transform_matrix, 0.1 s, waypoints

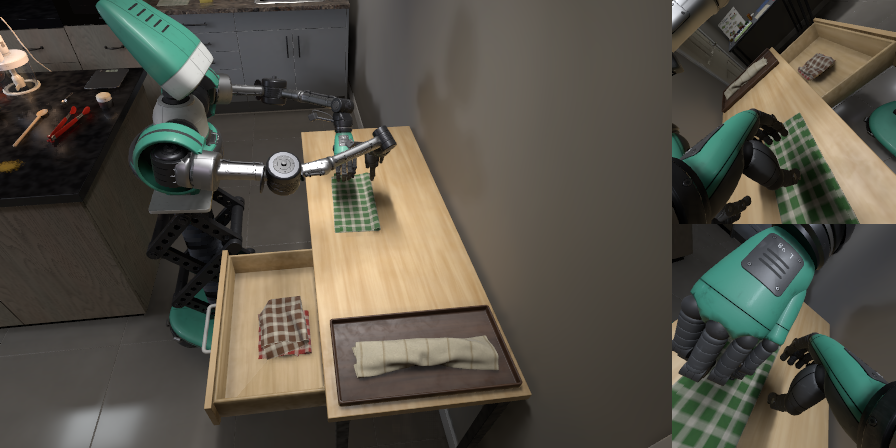R 615 -22 1000, 0 -1 -100, 4 100 -1, 55, tips 15 12 124, 21 81 125, 4 82 125, -12 83 121, -28 84 109. L 506 -18 1001, -1 0 -100, 5 100 0, 55, tips 15 -12 125, 21 -82 126, 4 -82 126, -13 -82 121, -27 -84 109. Base. Camera 354 -1139 1863, 9 71 -70, 99 -12 0
right matrix: -0.999 0.041 -0.004 0.615 0.041 0.999 -0.006 -0.022 0.004 -0.006 -1.000 1.000; gripper: 0.055; thumb: 0.015 0.012 0.124; index: 0.021 0.081 0.125; middle: 0.004 0.082 0.125; ring: -0.012 0.083 0.121; little: -0.028 0.084 0.109
left matrix: -0.999 0.052 -0.007 0.506 0.052 0.999 0.005 -0.018 0.008 0.004 -1.000 1.001; gripper: 0.055; thumb: 0.015 -0.012 0.125; index: 0.021 -0.082 0.126; middle: 0.004 -0.082 0.126; ring: -0.013 -0.082 0.121; little: -0.027 -0.084 0.109
base: 0.000 0.000 0.000

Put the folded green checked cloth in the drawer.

right matrix: -0.999 0.043 -0.004 0.615 0.043 0.999 -0.006 -0.022 0.004 -0.006 -1.000 0.974; thumb: 0.015 0.011 0.124; little: -0.027 0.084 0.109
left matrix: -0.998 0.055 -0.001 0.506 0.055 0.998 -0.004 -0.017 0.001 -0.004 -1.000 0.976; thumb: 0.015 -0.011 0.124
